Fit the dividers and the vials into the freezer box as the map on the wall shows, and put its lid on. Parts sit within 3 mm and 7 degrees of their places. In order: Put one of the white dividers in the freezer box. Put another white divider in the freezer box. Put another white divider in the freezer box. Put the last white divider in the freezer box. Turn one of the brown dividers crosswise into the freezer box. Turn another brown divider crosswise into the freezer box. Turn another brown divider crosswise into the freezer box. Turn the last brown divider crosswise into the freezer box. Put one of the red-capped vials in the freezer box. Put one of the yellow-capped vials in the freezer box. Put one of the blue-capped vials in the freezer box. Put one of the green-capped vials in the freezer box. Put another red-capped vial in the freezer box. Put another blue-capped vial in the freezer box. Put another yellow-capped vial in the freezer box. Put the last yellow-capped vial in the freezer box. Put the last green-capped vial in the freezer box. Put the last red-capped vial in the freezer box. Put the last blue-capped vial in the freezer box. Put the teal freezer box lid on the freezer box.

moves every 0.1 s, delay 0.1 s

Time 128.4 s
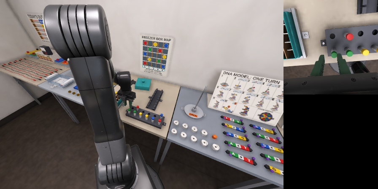C542 R476641374500600501591501459031e470514312

R501507499
R500503500
hold
hold
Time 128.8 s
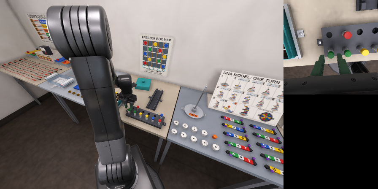C542 R477644373500600500591500459031e470515313

R500505500
R500512500
R500514499
R500512499
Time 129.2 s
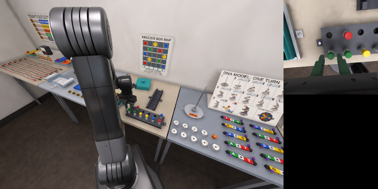C542 R477646373500600500591500459031e470516316

R500507499
hold
hold
R500499499500500500483
hold
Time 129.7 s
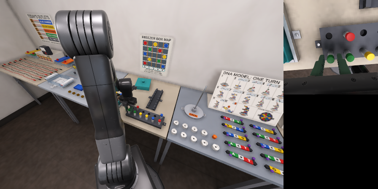C542 R477650373500600500591500459031e469517318

hold
hold
R500498500
R500493500
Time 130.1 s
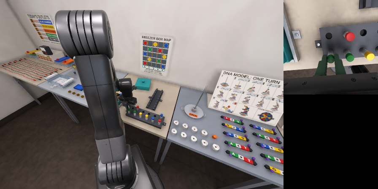C542 R477650373500600500591500459017e469517318

R500486499
R500475499
R498466501
R489464510
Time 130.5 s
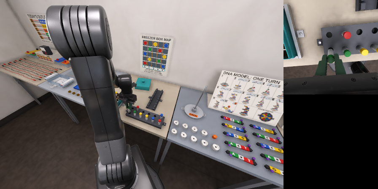C542 R477642373500600500591500459017e470515313

R479469520
R471480529
R466491535
R464497537
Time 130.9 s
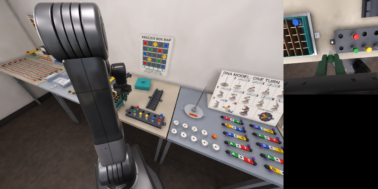C542 R467630383500600500591500459017e469514309

R464499537
R464500536
R465500536
R465501535
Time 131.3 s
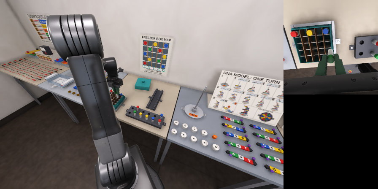C542 R451630399500600500591500459017e462519322

R467503533
R474505526
R482507518
R491507509
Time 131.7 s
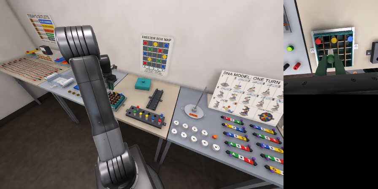C542 R438632412500600500591500459017e454526333

R497507502
R500504499
hold
hold
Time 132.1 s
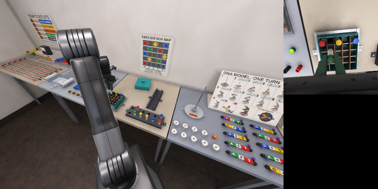C542 R437635414500600500591500459017e452528336

hold
R501504499
R501510499
R501517499
R500521499
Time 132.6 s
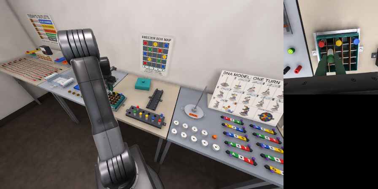C542 R437637414500600500591500459017e452529337

R500519499
R500516499
R500512499
R500508499
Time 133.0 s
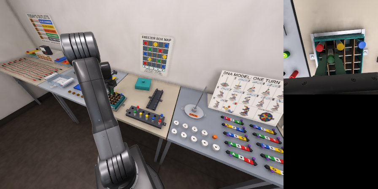C542 R437646414500600500591500459017e450532341

R501504499
hold
hold
hold
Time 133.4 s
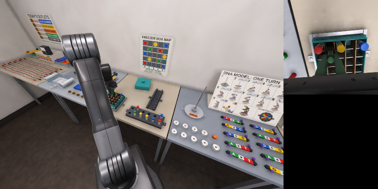C542 R437648414500600500591500459017e450532342

R500499499500500500514
hold
hold
hold
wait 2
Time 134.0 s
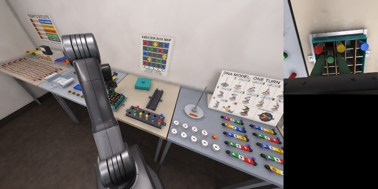C542 R437648414500600500591500459031e450532342

R500494499
R500485499
R508479495
R521479486
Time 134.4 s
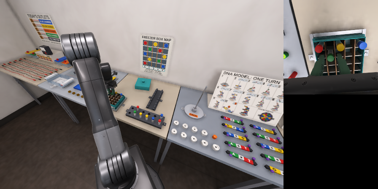C542 R437645414500600500591500459031e450531340

R533484479
R539491475
R541497474
R541499474
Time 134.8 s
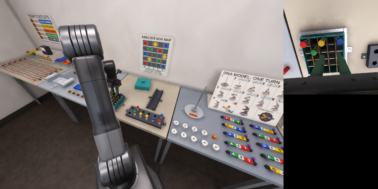C542 R449639406500600500591500459031e458524332

R541500474
R541499474
R541499473
R541500473
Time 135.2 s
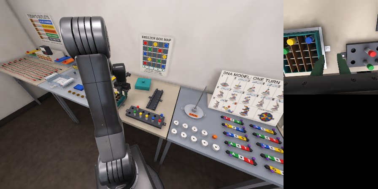C542 R468639395500600500591501459031e466519325

R540501474
R539502475
R533505478
R524508484
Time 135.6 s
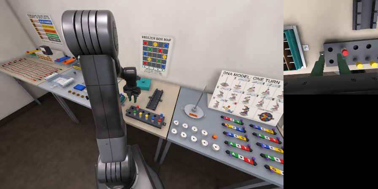C542 R485639384499600500591501459031e473516318

R514510491
R505510496
R500507499
hold
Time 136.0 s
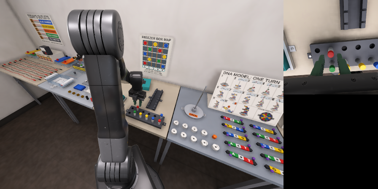C542 R492643379500600500591500459031e476517319

hold
R500499499
hold
R500503499
R500509499
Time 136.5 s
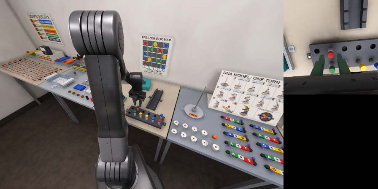C542 R493644380500600500591500459031e476517319

R500513499
R500513499
R499509499
R499504499
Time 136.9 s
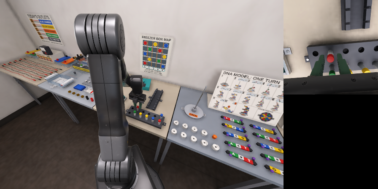C542 R493650379500600500591500459031e476518323

hold
hold
R500499499500500500483
hold
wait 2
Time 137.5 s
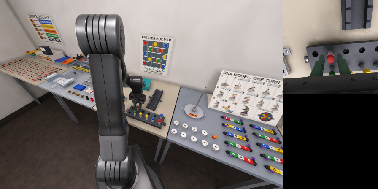C542 R493650379500600500591500459031e476519324

hold
hold
R500496500
R500490500
R500480499
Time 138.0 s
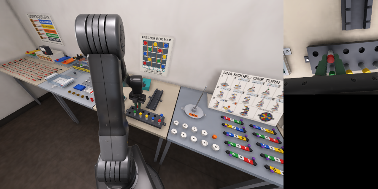C542 R493650379500600500591500459017e476519324

R500470499
R493465503
R483466510
R472474518
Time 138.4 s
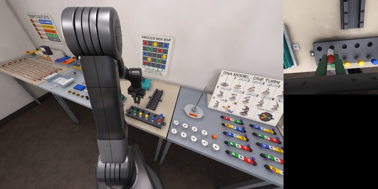C542 R490636381500600500591500459017e475515315

R465485523
R461494526
R460499526
R460500526
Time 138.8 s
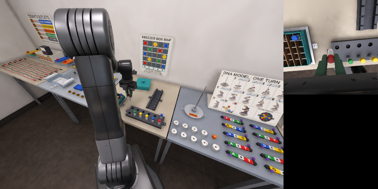C542 R475630391500600500591500459017e471516316

R460500526
R460500526
R462501525
R467504521
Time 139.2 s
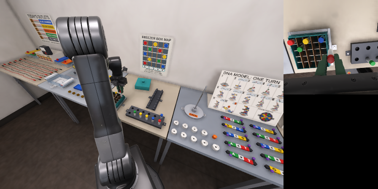C542 R457631403500600500591500459017e464520325

R476506515
R486507508
R494508503
R499506500
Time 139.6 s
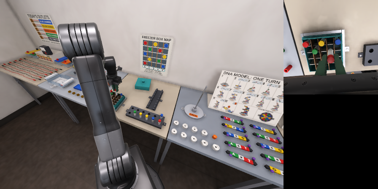C542 R448634409500600500591500459017e458524331

hold
R501500499
hold
hold
R500507499
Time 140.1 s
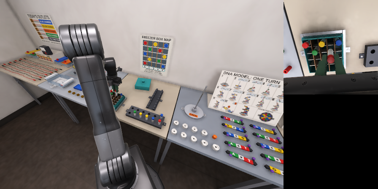C542 R448635409500600500591500459017e458525332

R501516498
R501523498
R500524499
R500521499
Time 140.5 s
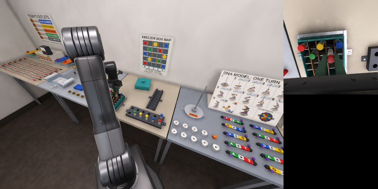C542 R448643409500600500591500459017e457526335

R500514499
R500506499
hold
hold
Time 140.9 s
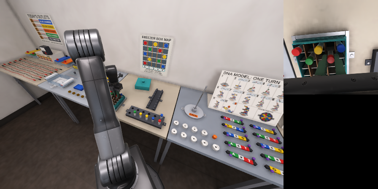C542 R448648409500600500591500459017e456529339

R500500499500500500514
hold
hold
hold
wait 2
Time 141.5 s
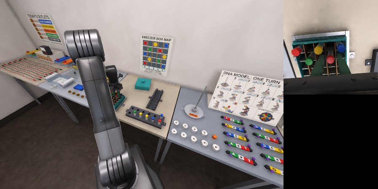C542 R448648409500600500591500459031e455529339

R501493499
R501484499
R507479494
R520479484
